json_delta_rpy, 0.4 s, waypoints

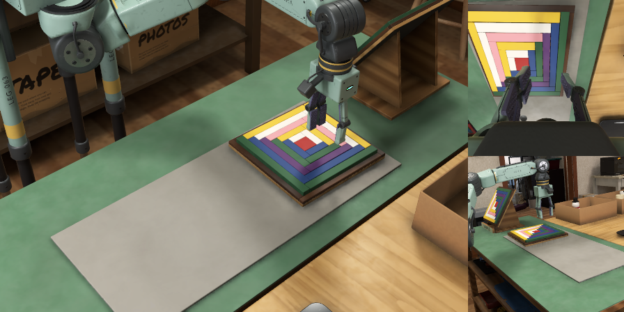R 741 265 917, 1 0 -100, 100 -5 1, 56. Base. Camera 1419 -580 1769, -57 50 -66, 66 75 0

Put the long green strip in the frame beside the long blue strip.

{"arm": {"position": {"x": -52.2, "y": -14.2, "z": 65.0}, "rotation": {"roll": -0.1, "pitch": 0.4, "yaw": -0.3}, "grip": 0.75}}
